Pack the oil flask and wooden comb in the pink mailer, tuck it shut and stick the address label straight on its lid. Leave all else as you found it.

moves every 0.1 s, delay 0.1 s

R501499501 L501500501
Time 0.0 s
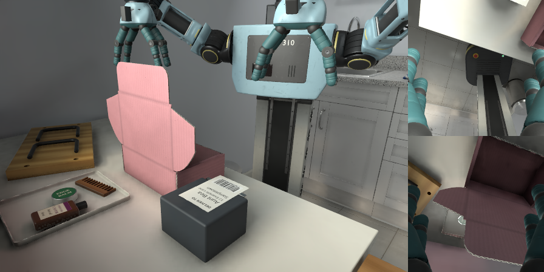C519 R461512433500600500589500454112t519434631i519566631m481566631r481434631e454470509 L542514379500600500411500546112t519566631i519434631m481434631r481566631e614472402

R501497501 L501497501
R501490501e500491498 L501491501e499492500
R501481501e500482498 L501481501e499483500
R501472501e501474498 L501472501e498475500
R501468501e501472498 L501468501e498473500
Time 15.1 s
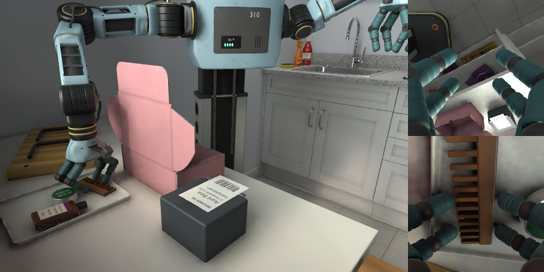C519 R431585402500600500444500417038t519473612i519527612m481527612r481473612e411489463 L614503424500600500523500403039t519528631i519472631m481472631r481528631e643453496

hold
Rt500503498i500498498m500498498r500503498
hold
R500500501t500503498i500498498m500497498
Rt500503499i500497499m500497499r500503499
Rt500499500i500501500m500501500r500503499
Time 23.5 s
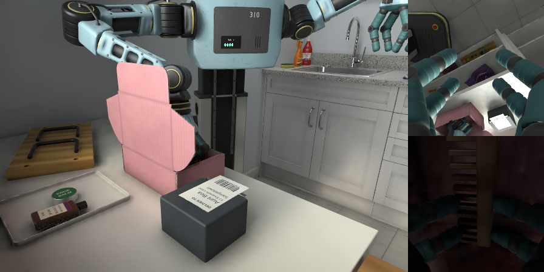C519 R488578413509598485432517571027t519478608i519522609m481522609r481479608e420489449 L614503424500600500523500403039t519528631i519472631m481472631r481528631e643453496

R500519501
R500511501
hold
hold
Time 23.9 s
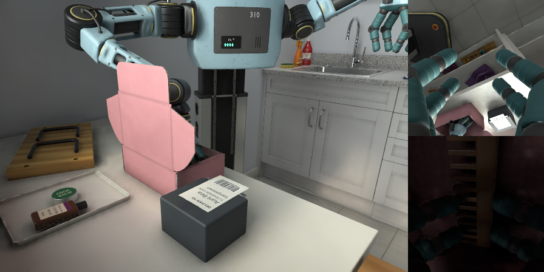C519 R488584413510598483432519571027t519478608i519521608m481521608r481478608e421492448 L614503424500600500523500403039t519528631i519472631m481472631r481528631e643453496

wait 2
Rt500501499i500499499m500499499r500502499
Rt500501500i500500501m500500501r500500499
Rt500498500i500502500m500502500r500498500
Rt500497501i500503501m500503501r500497501
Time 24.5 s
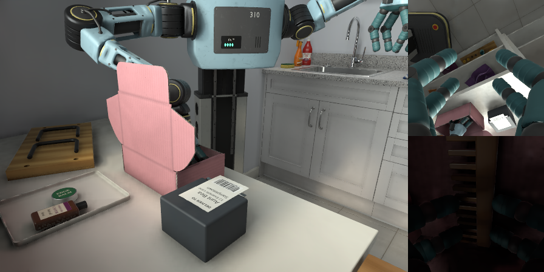C519 R489584413510598483432519571028t519478609i519522609m481522609r481478608e421492448 L614503424500600500523500403039t519528631i519472631m481472631r481528631e643453496

Rt500497502i500503501m500503501r500497502
Rt500497502r500497502
Ri500502501m500502501
Ri500502501
R500496501m500501501
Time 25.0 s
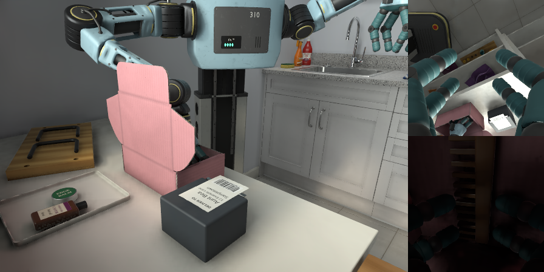C519 R489584413510598483432519571035t519474611i519525610m481525610r481474610e421492448 L614503424500600500523500403039t519528631i519472631m481472631r481528631e643453496

R500489501i500501501m500501501
R500476502
R500460503
R500447505501500501500e489483511
